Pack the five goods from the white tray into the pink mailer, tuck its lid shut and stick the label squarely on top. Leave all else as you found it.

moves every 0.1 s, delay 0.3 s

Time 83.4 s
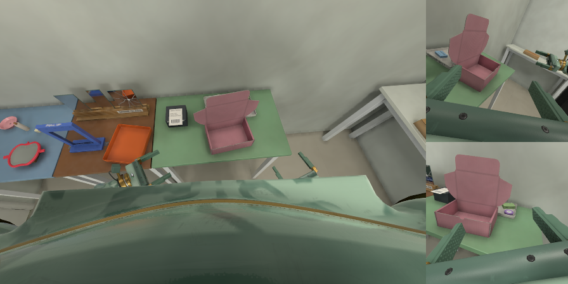C565 R577657304458507591585467542110e618588228 L452649298583507555556487418110e407601211

hold
L499497503500499500500
L497494508500497500500
L493487518499492501500
L490478529499488502500
L487472536498485502500
L484468541498483502480
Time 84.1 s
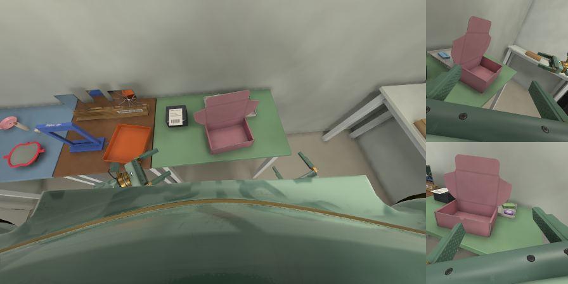C565 R577657304458507591585467542110e617588228 L451646302580508560560487421110e407601210

L482467544498482503500
L482467543498482504500
L481467543499482504500
L481467541499484504500
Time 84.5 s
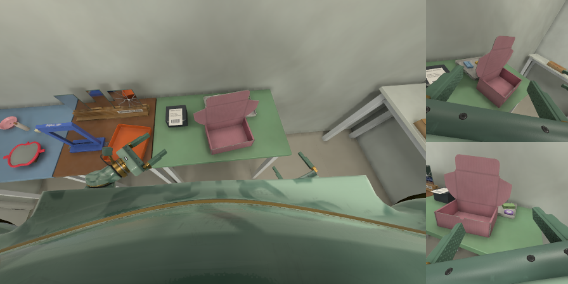C565 R577657304458507591585467542110e617588228 L444634319564513576577487438090e406601210

L483468538499486503500
L485472530500490502500e430446555
L483476525500491503500e448447551
L480477526498492505500e468457542
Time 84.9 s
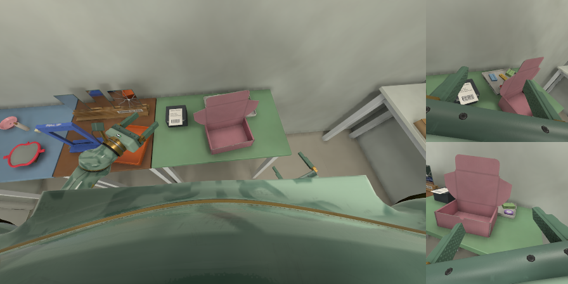C565 R577657304458507591585467542110e617588228 L437620337544517588590491457090e390593222

L478472530497494507500e478462536
L477469530497500508500e481461531
L478471524497507507500e483460521
L481475515497513505500
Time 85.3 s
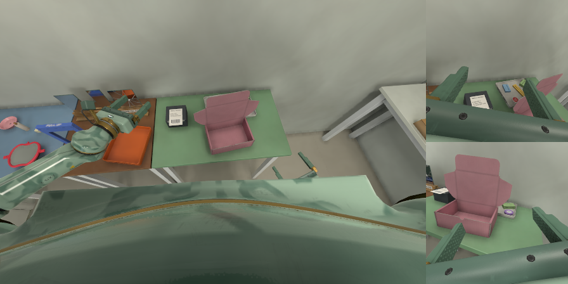C565 R577657304458507591585467542110e617588228 L430609349533521592594496467090e373574241

L485479507498517504500
L489484502498518503500
L491488499497518502500
L492490498497519501500
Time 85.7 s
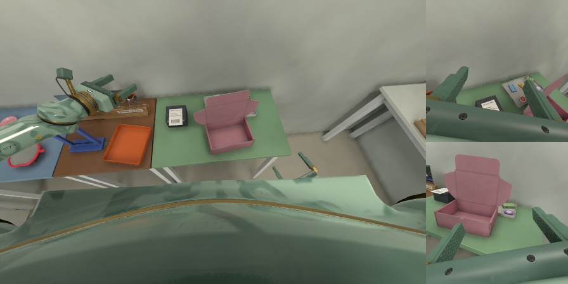C565 R577657304458507591585467542110e618588227 L422598356546527585588503452090e368559247

L493491496497519501500
L494491495497519501500
L495492494497519500500
L496494494498517500500
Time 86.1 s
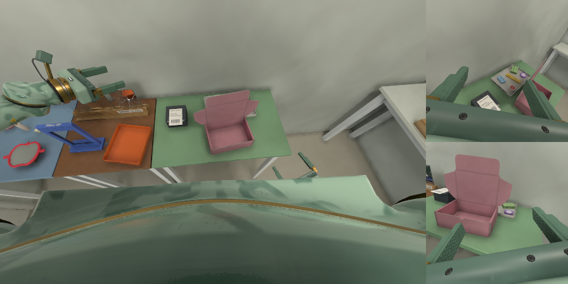C565 R577657304458507591585467542110e618588228 L418593356566532568571502430090e367556250

L496495495498513500500
L498496496499508500500
hold
L500499499500501500500
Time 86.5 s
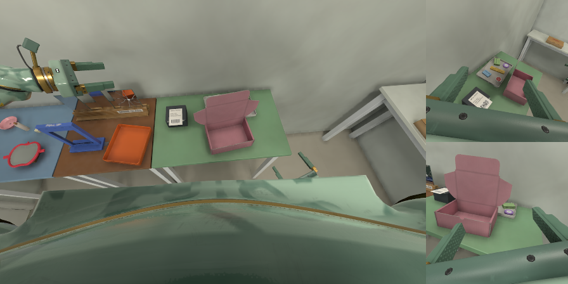C565 R577657304458507591585467542110e617588227 L416590353580534549552500415090e369556255

hold
hold
hold
R497498500501499498500
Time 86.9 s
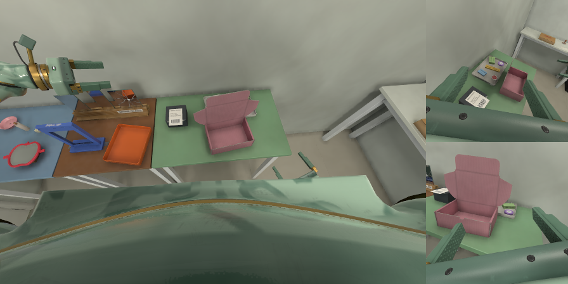C565 R577657304458507591585467542110e617588228 L416590353582534546549500413090e369556256

R493495500504497496500
R487492499506494492500
R482490499509491489500e499501496
R478487498513489485500e497502494
R474485497517488481500e497501495
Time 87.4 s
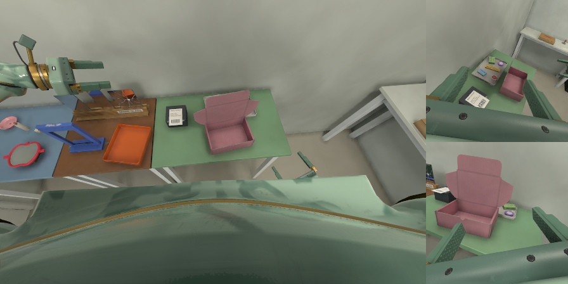C565 R575656304456505589582461543110e618588228 L416590353582534546549500413090e369556256

R471483496520486478500e498500495
R470482495524485475500e498500494
R470482493528484471500e498500493
R471483491532484468500e498500492
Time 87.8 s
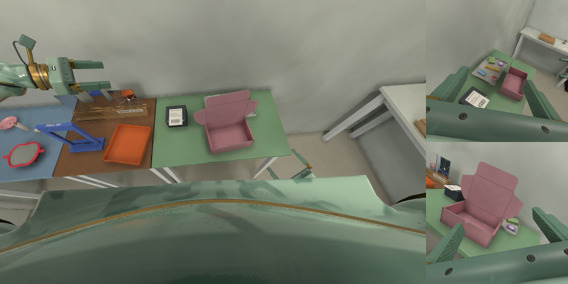C565 R565650303442500582561434544110e617588225 L416590353582534547549500413090e369556256

R474485491536485465500e498500492
R478488491541485462500e498499492
R483492493544485459500e497499491
R489495496547485457500e497499490
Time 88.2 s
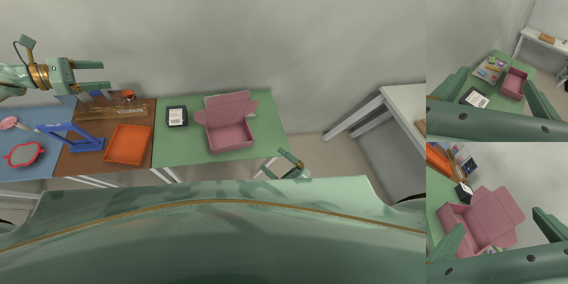C565 R552643300424498565515402515110e616588222 L416590353582534546549500413090e369556256

R496499499549486455500e498499490
R504501504551486453500e498498489
R512502508552486451500e497498489
R520502513552486449500e497497489
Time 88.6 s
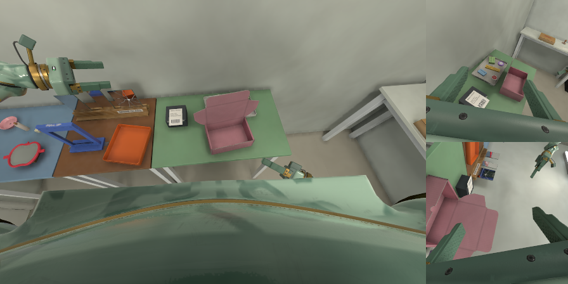C565 R547640298414510550461424449110e614588217 L416590353582534546549500413090e369556256

R527500518550486449500e497497489
R534496521549486447500e497497488
R540491523546486446500e497496488
R543485524543487446500e497496488
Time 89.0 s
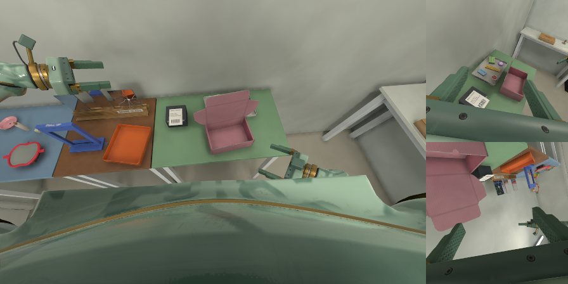C565 R553640303421535551453519414110e613587212 L416590353582534546549500413090e369556256

R544479523539488447500e497496489
R544475522536489448500e497496489
R542471519532489449500e496496490
R540468516528491452500e496497490
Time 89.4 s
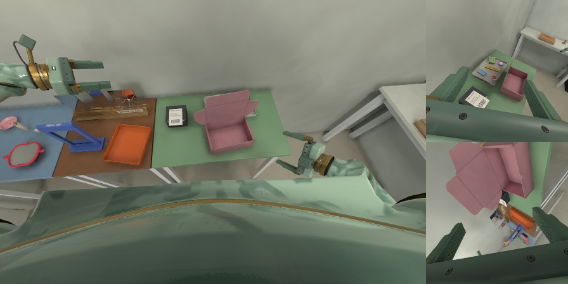C565 R570635313445550567515584449110e612585207 L416590353582534546549500413090e369556256

R535467513524493456500e496498491
R530468510519494460500e496498492
R526469507516495464500e497498493
R520473505513496470500
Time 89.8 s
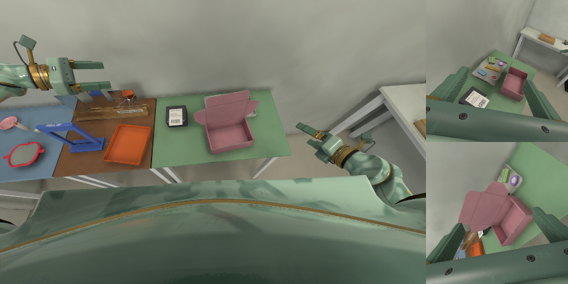C565 R588622320471547583578562492110e611583203 L416590353582534546549500413090e369556256

R515478503510497476500
R511482502508498482500
R507489501505499489500
R504495501502500495500
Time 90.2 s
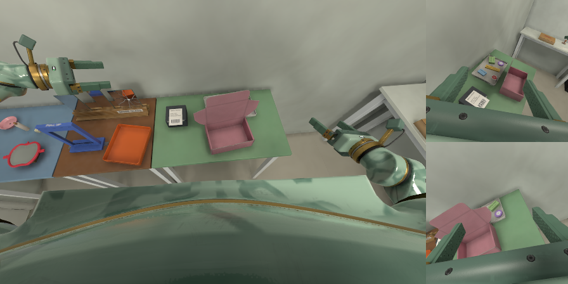C565 R598609323487538591599515508110e611581201 L416590353582534546549500413090e369556256

hold
hold
hold
B501498503
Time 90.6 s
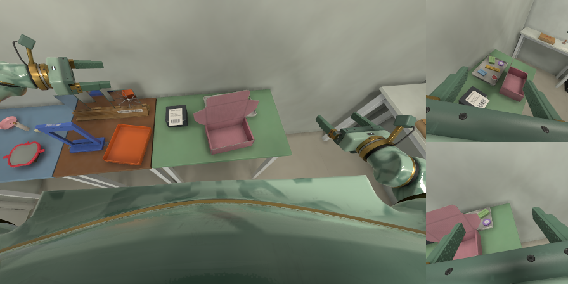C565 R601605324491534593600500510110e611581200 L416590353582534546549500413090e369556256

B506493511
L501500500 B513486523
R502501502500500500500 B519480535
B525474544
B529469552
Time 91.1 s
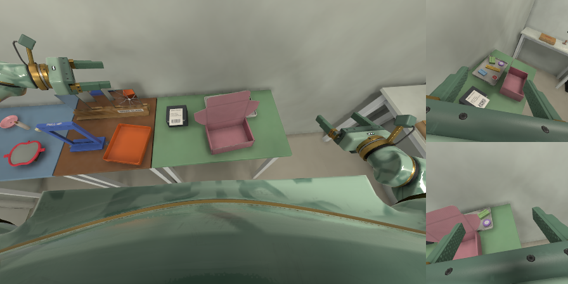C564 R601605324491534594600500510110e613581204 L416590353582534547549500413090e371556257

B532466557
B533466559
B534466559
B532467556
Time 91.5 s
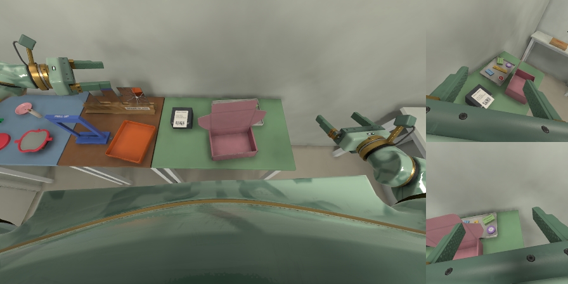C565 R601605324491534594600500510110e613581205 L416590353582534547549500413090e371556255

B528471550
B523476542
B517481531
B511487520
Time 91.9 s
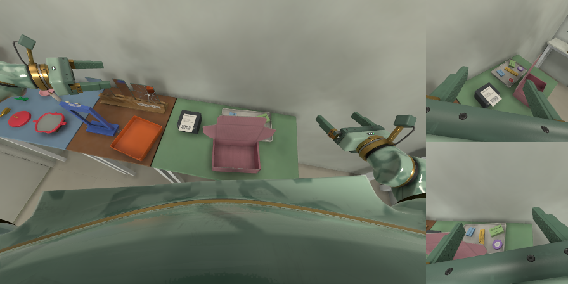C565 R601605324491534593600500510110e612581203 L416590353582534546549500413090e370556255

B505495509
hold
hold
hold
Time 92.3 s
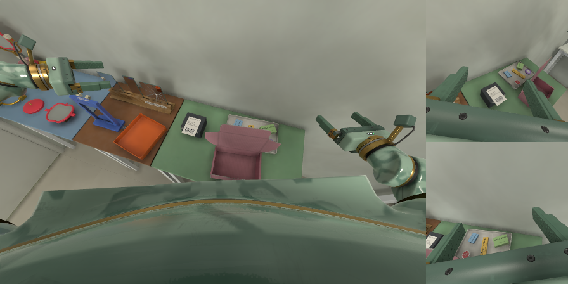C565 R601605324491534593600500510110e610581200 L416590353582534546549500413090e369556256

hold
hold
R500501500 L500501500
R499504499e495509500 L499504499e500506500
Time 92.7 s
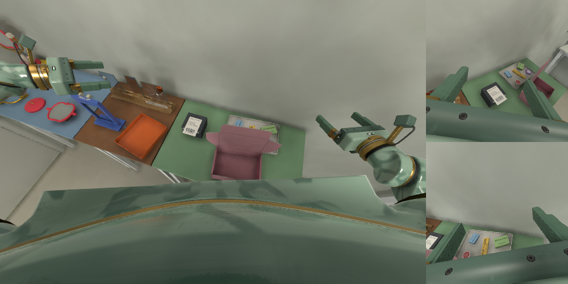C565 R601605324491534594600500510110e611581200 L416590353582534547549500413090e369556257

R500508499e491517499 L500509499e501513499
R500513500e491522500 L501514500e501518500
R500517501e492525500 L500517501e500521500
R500522500e492528500 L500522500e500524500
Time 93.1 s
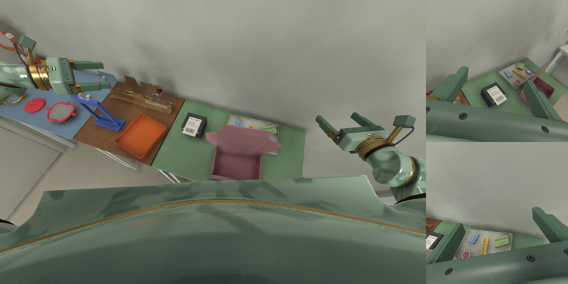C565 R601605324491534593600500510110e608584200 L416590353582534546549500413090e369558256

R500525500e491529500 L500525500e501526500
R500526500e492527500 L500526500e501526500
R500524500e494525500 L500525500e501525500
R500522500e494524500 L500522500e500523500
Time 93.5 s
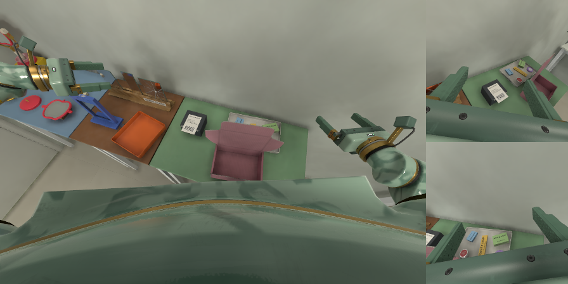C565 R601606323491534593600500510110e605587199 L416590352582534546549500413090e370560255

R500519500e495522500 L500519500e499521500
R500520499e496521500 L500519500e499520500
R500520499e496522500 L500520500e499521500
R500521500e496523501 L500521500e499522500
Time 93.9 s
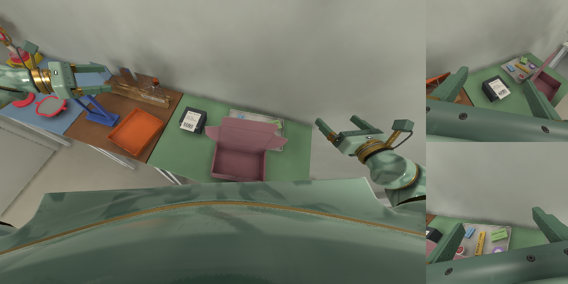C565 R601607322491534593600500510110e602588198 L416592351582534547549500413090e370561254

R500521500e496523501 L500521500e499522500
R500522500e496523501 L500522500e499523500
R500522500e496523501 L500523499e499523500
R500523500e496522501 L500523499e499523500
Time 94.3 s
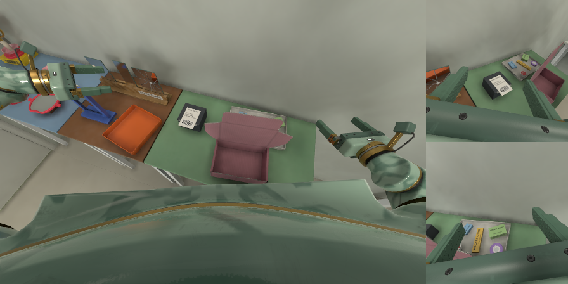C565 R601607320491534593600500510110e601589197 L416592349582534547549500413090e369561253

R500521500e497521501 L500520500e499521501
R500520500e497521501 L501520500e499521501
R500520500e496521501 L501520500e499521501
R500520500e496520501 L500521500e499521501
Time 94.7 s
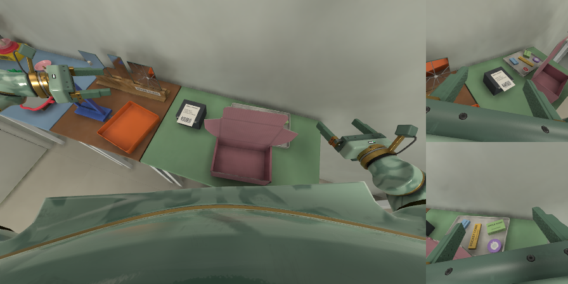C565 R601607318491534593600500510110e599589195 L416592347582534547549500413090e369561251

R500520500e497519501 L500520500e499520501
R500520499e497519501 L500519500e499520500
R500520499e496520501 L500520499e498520500
R500521500e496521501 L500521499e498521500
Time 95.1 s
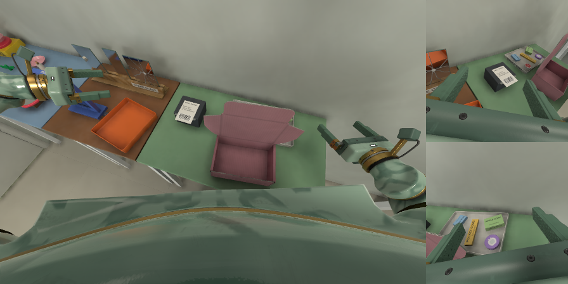C565 R601607316491534593600500510110e598588193 L416592345582534547549500413090e369561248

R500521500e495521501 L500521500e498521501
R500520500e495521501 L500520500e498521501
R500515500e496519501 L500514500e497518500
R500510500e496515501 L501510499e498514500
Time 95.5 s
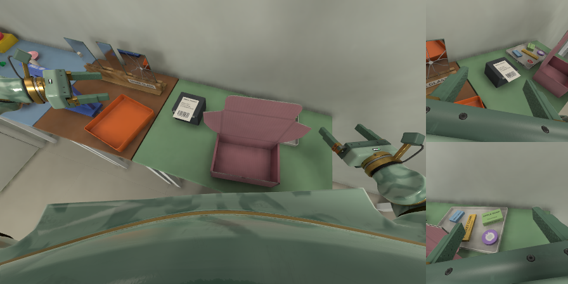C565 R601607313491534593600500510110e596588190 L416591342582534547549500413090e368560245

R500505499e496510501 L500505499e500507499
R500502499e496504500 Le500503500
Re498501500
hold
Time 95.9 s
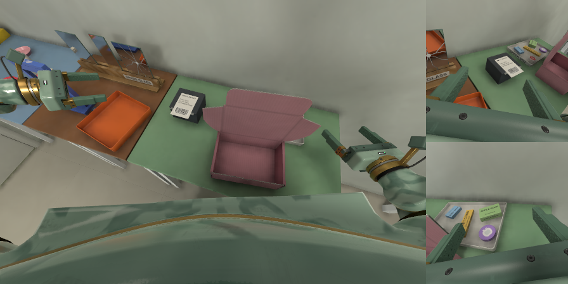C565 R601604310491534593600500509110e594586187 L417589339582534547549500413090e367558242

hold
hold
R500503501499496499500
R499505503498492497500
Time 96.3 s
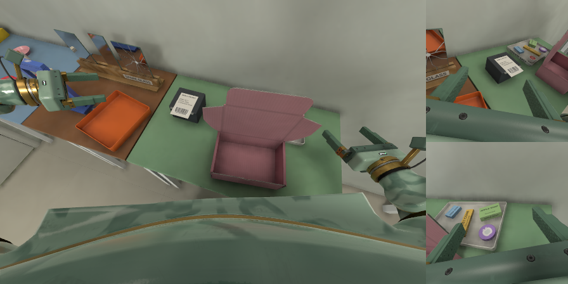C565 R601605310491534593600500509110e594586187 L416589339582534547549500413090e367558242

R497508505497488496500
R495510506496485495500
R495511507496483494500
R495510507496483493460
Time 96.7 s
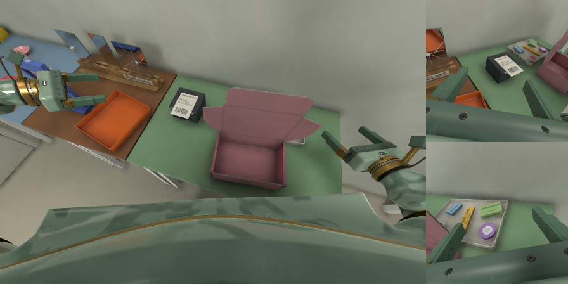C565 R601606311485536592598497517110e602582189 L416589339582534547549500413090e367558242

R495510507495483493460
R494510507495483494460
R494509507496482494485
R493508507496482494500
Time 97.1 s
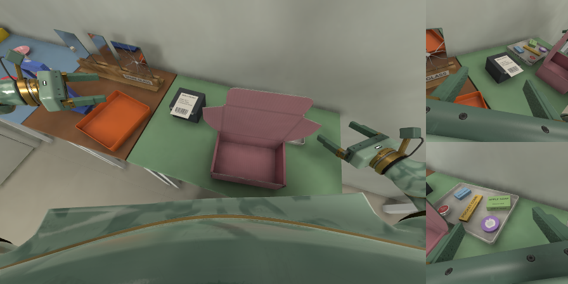C565 R599611314467544583591490541092e617575198 L416589339582534547549500413090e367558242

R492508508496483494500
R492508509496483493500
R491508510496483493500
R489507511497483494500
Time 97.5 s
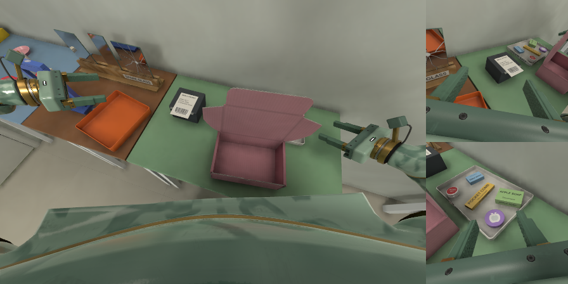C565 R596615317451553569575486564062e626570210 L416589339582534547549500413090e367558242

R487506512497482495500
R485505513497482494500
R483503514498483494500
R481502514498483495500
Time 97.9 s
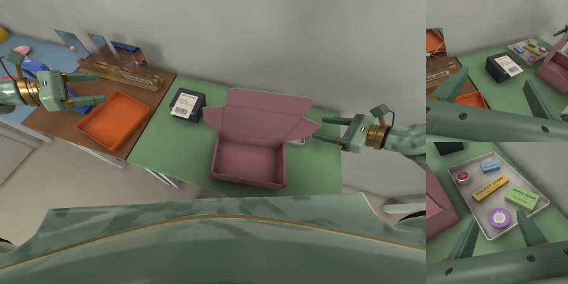C565 R591618322441561552555483582062e633566226 L416589339582534547549500413090e367558242

R479502513498482495500
R477502512498482495500
R476502511498482495500
R475502510499482495500
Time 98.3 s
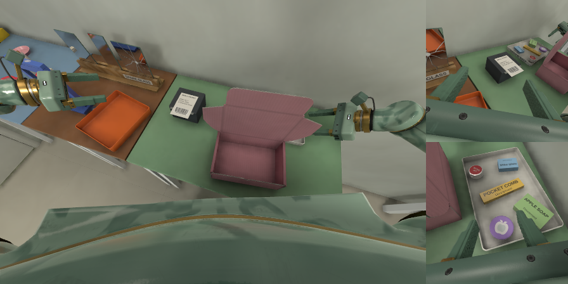C565 R583620328435568533530483594062e634564243 L416589339582534547549500413090e367558242

R475502509499482495500
R475502508498482495500
R475502508498482495500
R476503507499482496500
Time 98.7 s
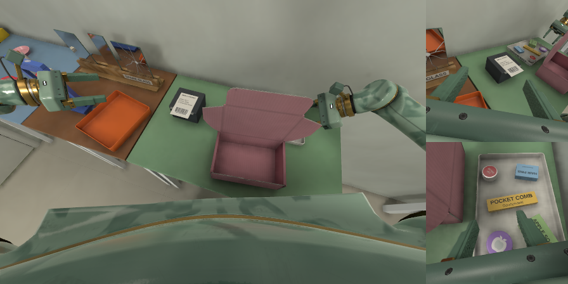C565 R573621332434574513502484599062e628570258 L416589339582534547549500413090e367558242

R475503507499482496500
R475502506498482495500
R475502506498482495500
R476503507499482496500
